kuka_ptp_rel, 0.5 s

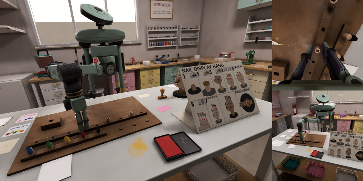R joints 67 97 -85 90 -82 97 -86, 731 -203 48, -3 0 -100, 94 34 -3, 30. Torso joints 611. Base. Camera 1282 -126 378, -89 31 -34, 34 94 -6

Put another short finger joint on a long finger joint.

GRIP(0.4)
